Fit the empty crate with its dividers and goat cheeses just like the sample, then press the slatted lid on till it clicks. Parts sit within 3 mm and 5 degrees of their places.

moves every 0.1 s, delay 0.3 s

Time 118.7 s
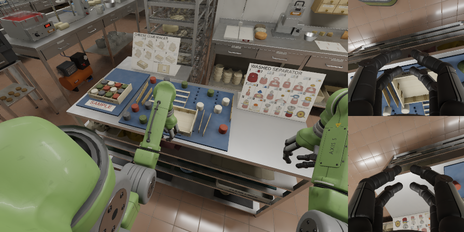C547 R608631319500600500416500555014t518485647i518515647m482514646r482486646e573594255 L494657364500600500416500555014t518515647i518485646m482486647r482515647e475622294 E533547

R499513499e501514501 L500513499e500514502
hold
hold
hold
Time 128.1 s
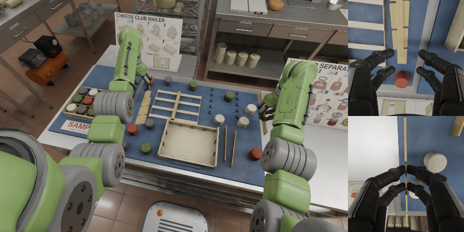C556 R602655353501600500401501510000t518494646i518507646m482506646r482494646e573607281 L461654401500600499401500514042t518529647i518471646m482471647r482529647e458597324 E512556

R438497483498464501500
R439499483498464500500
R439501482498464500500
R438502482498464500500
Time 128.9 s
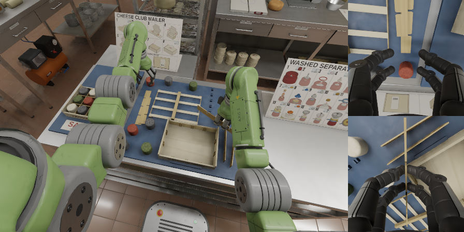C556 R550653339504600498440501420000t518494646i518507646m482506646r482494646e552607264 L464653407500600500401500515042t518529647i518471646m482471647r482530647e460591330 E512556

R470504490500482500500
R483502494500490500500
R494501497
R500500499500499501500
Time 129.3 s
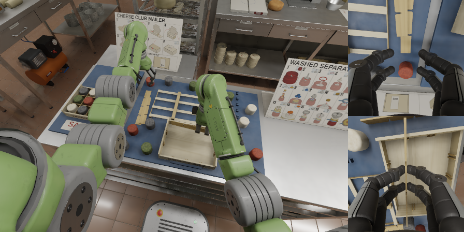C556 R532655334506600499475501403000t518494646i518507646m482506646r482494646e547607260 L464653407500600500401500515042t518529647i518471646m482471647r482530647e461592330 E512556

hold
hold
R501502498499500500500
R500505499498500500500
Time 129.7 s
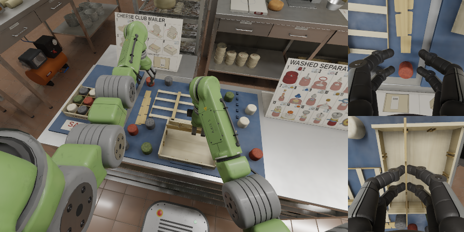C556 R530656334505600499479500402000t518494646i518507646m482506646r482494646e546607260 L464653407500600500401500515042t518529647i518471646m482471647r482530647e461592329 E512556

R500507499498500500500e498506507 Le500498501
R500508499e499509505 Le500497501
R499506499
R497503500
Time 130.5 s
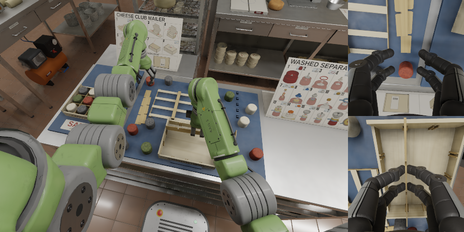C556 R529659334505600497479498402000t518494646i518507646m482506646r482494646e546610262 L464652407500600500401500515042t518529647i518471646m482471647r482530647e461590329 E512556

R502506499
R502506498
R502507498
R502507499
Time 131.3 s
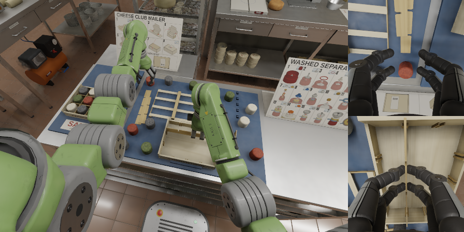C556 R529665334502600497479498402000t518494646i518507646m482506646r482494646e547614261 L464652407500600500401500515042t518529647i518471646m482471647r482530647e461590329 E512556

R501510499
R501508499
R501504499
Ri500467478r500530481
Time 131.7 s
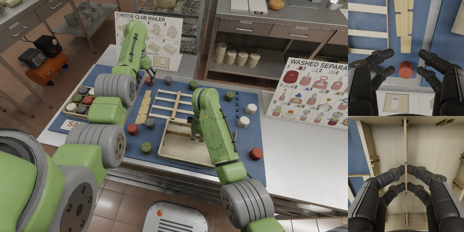C556 R529671334501600498479498402000t518494646i518507646m482506646r482494646e547616260 L464653407500600500401500515042t518529647i518471646m482471647r482530647e461590329 E512556

hold
R500500499
Rt500521488i500469479m500470481r500529482
Rt500511495i500484492m500485493r500515493
Rt500499500i500499500m500499500r500501500
Ri500501500m500501500r500499500
Rt500499500i500501500m500501500r500499500
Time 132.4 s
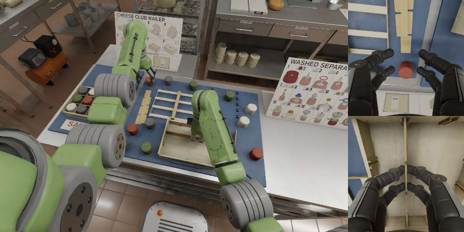C556 R529672334501600498479498402000t518493646i518508647m482508646r482492646e547617260 L464652407500600500401500515042t518529647i518471646m482471647r482530647e461590330 E512556

Rt500498499i500501499m500501499r500499499
Rt500497499i500503499m500502499r500497499
Rt500493500i500507500m500506500r500494500
Rt500495500i500506500
Rt500497501
Ri500501500
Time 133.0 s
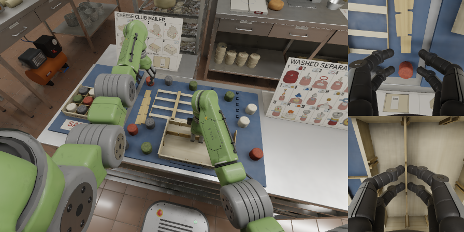C556 R529672334501600498479498402005t518490646i518510646m482510646r482490646e547617260 L464653407500600500401500515042t518529647i518471646m482471647r482530647e461590329 E512556

R501493499
R501483499t500499500m500501500r500499500
R501472505t500495500i500505500m500505500r500495500
R502462515
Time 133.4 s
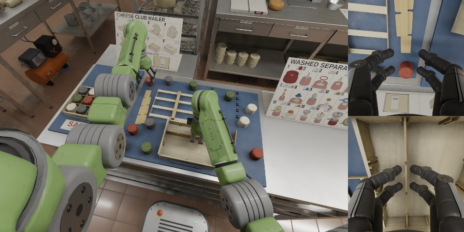C556 R529672334501600498479498402014t518485647i518515646m482515646r482486646e547617260 L464652407500600500401500515042t518529647i518471646m482471647r482530647e461590329 E512556

R506458528503493500500t500496500
R512459538507482500500
R520462542510475500500
R528465542512472501500r500499500
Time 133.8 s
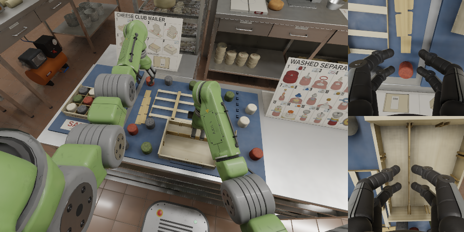C556 R530658339501600499480499402022t518481647i518519646m482519646r482482646e546609267 L464652407500600500401500515042t518529647i518471646m482471647r482530647e461590330 E512556

R538467535514468502500
R546468526515465504500
R552472511515463507500
R557477495515461509500
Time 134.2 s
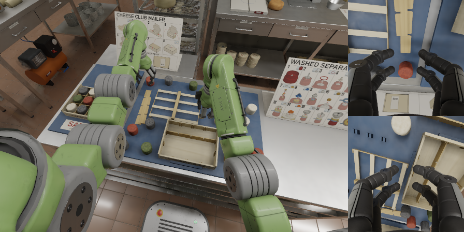C556 R540643357497599513518513403024t518480647i518520646m482520646r482480646e550602274 L464653407500600500401500515042t518529647i518471646m482471647r482530647e461590329 E512556

R556484482513463510500
R550490474510468510500
R539495475507475508500
R526499481504482506500
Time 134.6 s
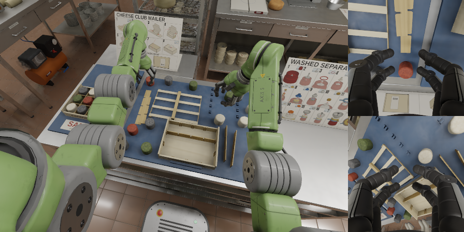C556 R561632360475593527563537431024t518480647i518520646m482520646r482480646e564599271 L464653407500600500401500515042t518529647i518471646m482471647r482530647e460590329 E512556

R514501488501489503500
R504501494500496501500
R500500498
hold
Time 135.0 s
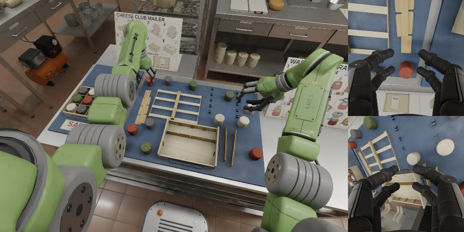C556 R576630352456587524576550459024t518480647i518520646m482520646r482480646e571596270 L464652407500600500401500515042t518529647i518471646m482471647r482530647e460590330 E512556

hold
hold
hold
R499500500
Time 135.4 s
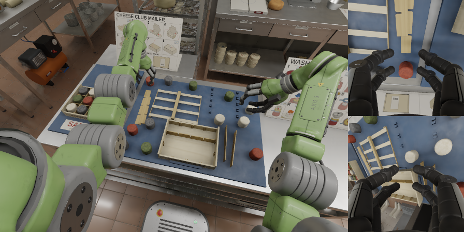C556 R576630351455586523577550460024t518480647i518520646m482520646r482480646e572596269 L464652407500600500401500515042t518529647i518471646m482471647r482530647e460590329 E512556

hold
hold
hold
R500502498 L500502498
R500509498e501509502 L500509498e501508502
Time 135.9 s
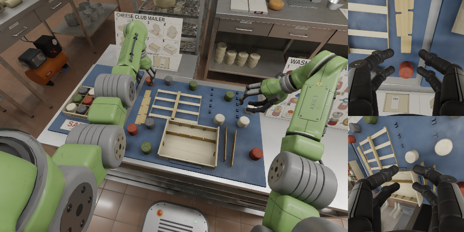C556 R576630351455587523577550460024t518480647i518520646m482520646r482480646e571596270 L464652407500600500401500515042t518529647i518471646m482471647r482530647e460590329 E512556

R500516499e501516503 L500515498e501516501
R500518499e501519503 L500518498e501519501
R500512499e501514502 L500512499e501513501
R500505499
hold
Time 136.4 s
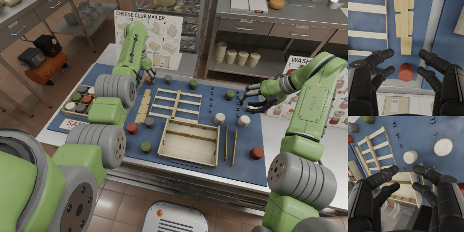C556 R576631351455587523577550460024t518480647i518520646m482520646r482480646e571598270 L464653407500600500401500515042t518529647i518471646m482471647r482530647e460592330 E512556

hold
hold
L500500498
L500501499
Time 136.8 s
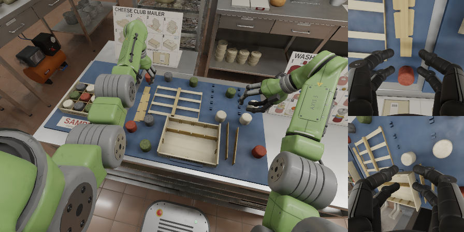C556 R576631351455587523577550460024t518480647i518520646m482520646r482480646e571597269 L464653407500600500401500515042t518529647i518471646m482471647r482530647e460591329 E512556

L500506499
L500512498
L500519498
L500524498
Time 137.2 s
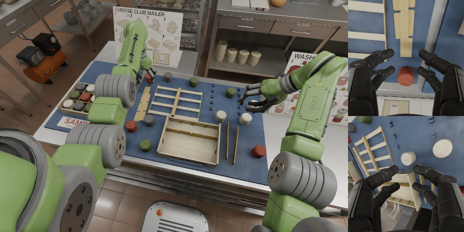C556 R576631351455587523577550460024t518480647i518520646m482520646r482480646e571597270 L464653407500600500401500515042t518529647i518471646m482471647r482530647e460591330 E512556

L499525498
L500523498
L500517498
L500510498t500496500i500503500m500503500r500497500
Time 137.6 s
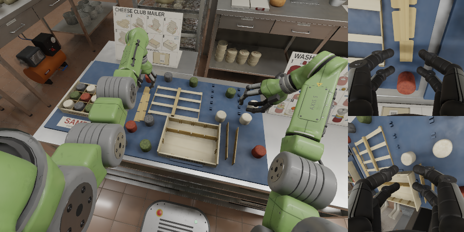C556 R576631351455587523577550460024t518480647i518520646m482520646r482480646e571597270 L464661407500600500401500515042t518529647i518471646m482471647r482530647e460593330 E512556

Lt500495500i500504500m500505500r500495500
Lt500495500i500504500
Lt500495500i500504500m500505500r500495500
L499501498t500495500i500504500m500506500r500495500
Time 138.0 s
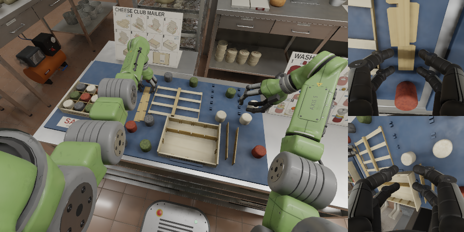C556 R576631351455587523577550460024t518480647i518520646m482520646r482480646e571597270 L464669407500600500401500515039t518527647i518472646m482471647r482529647e460595330 E512556

Lt500495500i500504500r500495500
Lt500495500i500504500m500506500r500495500
L499502497500500501500t500495500i500504501r500495500
Lt500495500i500504500m500507499r500495500
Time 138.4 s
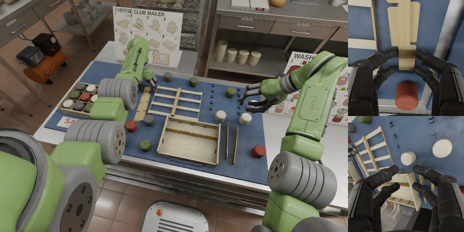C556 R576631351455586523577550460024t518480647i518520646m482520646r482480646e571597270 L464669408500600500401500515028t518521647i518477646m482473647r482523647e460595331 E512556

L498502497t500500499i500505500r500495500
Lt500501500i500506500m500506500r500495500
Lm500505500r500495500
Li500507499m500505500r500494500
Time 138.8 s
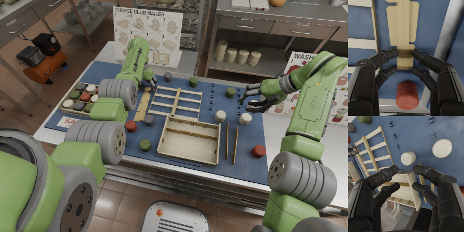C556 R576631351455586523577550460024t518480647i518520646m482520646r482480646e571597270 L464669408500600501401500515020t518516647i518480647m482478647r482517647e460596331 E512556

Li500507499m500503500r500499500
Lt500497499i500506498m500505498r500495498
Lt500493498i500511496m500510496r500490496
Lt500490497i500515494m500515495r500485494
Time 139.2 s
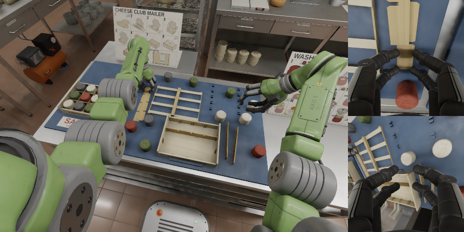C556 R576631351455586523577550460024t518480647i518520646m482520646r482480646e571597270 L464668408500600501401500515020t518517647i518482647m482480647r482515648e460596331 E512556

Lt500493497i500516494m500515494r500484493
Lt500493497
hold
hold
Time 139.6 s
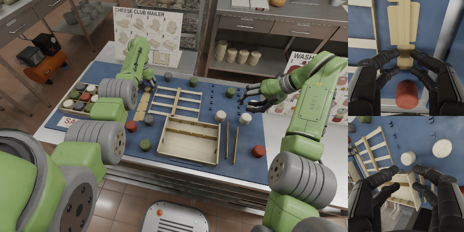C556 R576631351455586523577550460024t518480647i518520646m482520646r482480646e571597270 L464669408500600501401500515016t518514646i518482647m482481647r482515647e460596331 E512556

L498501498500500504500
L498499499502500509500
L497497499503500514500
L497497498504500517500
L498496498505500520500
L499496497505500522500
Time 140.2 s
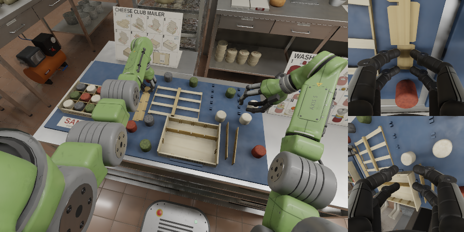C556 R576631351455587523577550460024t518480647i518520646m482520646r482480646e571597270 L464668408488599503402488515016t518514646i518482647m482481647r482515647e464597329 E512556

L499496498505500521500
L498497499504500519500
L494498499503500512500
L490498500502500506500
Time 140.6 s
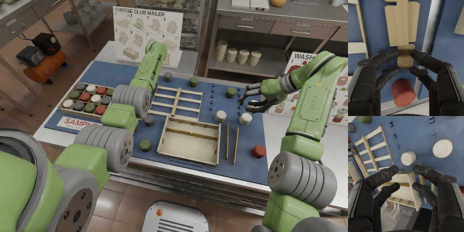C556 R576631351455587523577550460024t518480647i518520646m482520646r482480646e571597270 L462667408463592508409462514016t518514646i518482647m482481647r482515647e470600327 E512556

L488499500
L488497500
L489496499500500499500
L490494500499500497500
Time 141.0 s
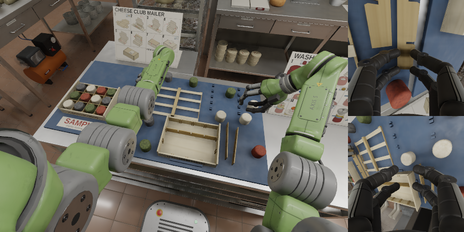C556 R576631351455586523577550460024t518480647i518520646m482520646r482480646e571597270 L458666409449585512416448512016t518514646i518482647m482481647r482516647e473600327 E512556

L491490500498500492500
L493487499496500486500
L495483499495500480500
L497479499495500476500
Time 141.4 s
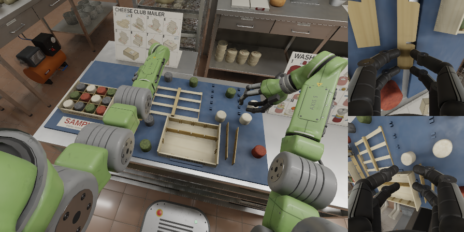C556 R576631351455586523577550460024t518480647i518520646m482520646r482480646e571597270 L454664409454588510413453513016t518514646i518482647m482481647r482516647e470600327 E512556

L499479498495500474500
L501481498496500475500e475480510
L502488498497500483500
hold
